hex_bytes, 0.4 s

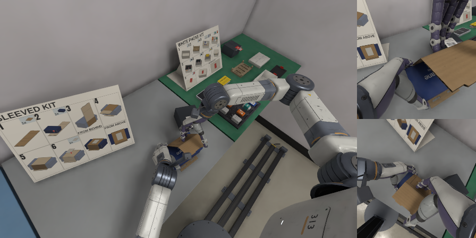R 152 611 345, 24 83 -51, -69 51 51, 96, tips 16 -12 123, 20 97 126, 4 107 125, -12 107 122, -29 104 102. L 79 735 327, 44 85 27, 53 -1 -85, 96, tips 15 15 121, 21 -109 122, 4 -109 124, -13 -110 120, -28 -107 100. Base. Camera 789, 12 80 59, 99 -15 0

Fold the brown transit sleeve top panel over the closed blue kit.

7BD7DC8CC74E8A787B4347F48E881A8137AD7F47FB75B8037FE76980080D78C83D800800800800800800016800800800800800800800800800800800800800800800800800800
